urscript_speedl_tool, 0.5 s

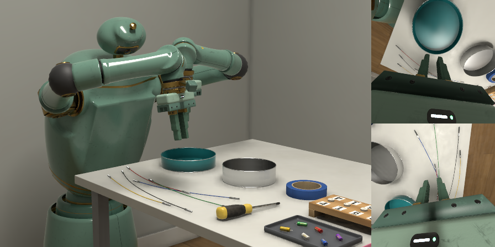R -14 361 1694, 14 98 -12, -65 0 -76, 20. L -13 357 1943, -3 100 -5, 91 1 -41, 20. Camera 524, 0 19 98, 100 1 0

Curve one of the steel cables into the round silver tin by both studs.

speedl(in_tool([0.187, 0.039, 0.104, 0.01, 0.23, -0.01]), a=5) # right
rq_move(208) # right
speedl(in_tool([-0.191, -0.020, 0.089, 0.14, -0.06, 1.52]), a=5) # left
rq_move(209) # left
